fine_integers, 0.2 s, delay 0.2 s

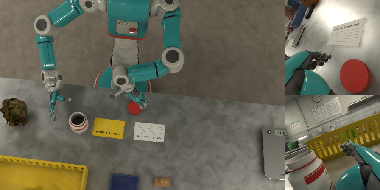R 439 -209 71, 50 85 -15, 86 -46 20, 63, tips 10 -25 70, 13 87 70, 2 88 71, -8 88 68, -20 83 55. L 375 60 56, 0 0 -100, -50 -86 0, 63, tips 10 11 79, 14 -73 80, 3 -75 80, -8 -76 77, -18 -74 64. Camera 829 16 1337, -36 5 -93, -8 99 9
43874,-20856,7122,-16629,-12020,-16082,6340,966,-2482,7006,1346,8689,6983,249,8795,7092,-839,8790,6844,-2038,8288,5453,37456,5966,5618,-30298,8170,-34,6340,1012,1067,7926,1366,-7326,7969,259,-7540,7970,-800,-7574,7740,-1838,-7367,6394

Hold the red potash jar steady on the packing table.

46879,-15934,5678,-16635,-12031,-16076,6340,990,-2459,7011,1382,8780,7031,254,8796,7087,-834,8803,6835,-2051,8320,5348,37967,6414,1901,-30307,8177,-38,6340,1008,637,8022,1365,-7007,8036,260,-7268,8045,-802,-7447,7810,-1829,-7179,6572
